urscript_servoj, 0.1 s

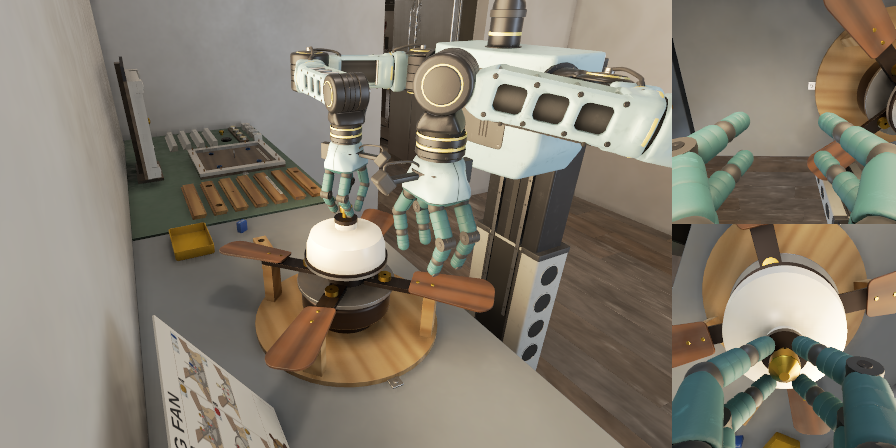R joints 92 23 -90 108 -88 91 -126, 390 -18 269, 0 0 -100, 86 51 0, 13, tips 19 -15 131, 19 14 131, -19 15 131, -19 -15 131. L joints 98 70 -86 117 -82 99 -43, 414 282 331, 0 0 -100, -1 -100 0, 54, tips 19 35 131, 19 -35 131, -19 -35 131, -19 35 131. Torso joints 802. Base. Camera 746 686 631, -38 -80 -46, -90 43 -1
servoj([1.6002, 0.4055, -1.5624, 1.8879, -1.5387, 1.5847, -2.1947]) # right
rq_move(225) # right
set_thumb([0.019, -0.015, 0.131]) # right
set_index([0.019, 0.014, 0.131]) # right
set_middle([-0.019, 0.015, 0.131]) # right
set_ring([-0.019, -0.015, 0.131]) # right
servoj([1.7162, 1.2206, -1.4938, 2.0423, -1.4310, 1.7352, -0.7485]) # left
rq_move(131) # left
set_thumb([0.019, 0.035, 0.131]) # left
set_index([0.019, -0.035, 0.131]) # left
set_middle([-0.019, -0.035, 0.131]) # left
set_ring([-0.019, 0.035, 0.131]) # left
set_torso([0.802])
set_base([0.000, 0.000, 0.0000])

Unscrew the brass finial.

servoj([1.6255, 0.4059, -1.5867, 1.8862, -1.5182, 1.5629, -1.6394]) # right
set_index([0.019, 0.015, 0.131]) # right
servoj([1.7173, 1.2204, -1.4929, 2.0420, -1.4298, 1.7367, -0.7482]) # left
set_thumb([0.019, 0.036, 0.131]) # left
set_index([0.019, -0.035, 0.130]) # left
set_middle([-0.019, -0.035, 0.130]) # left
set_ring([-0.019, 0.035, 0.130]) # left
set_base([0.000, 0.000, 0.0001])
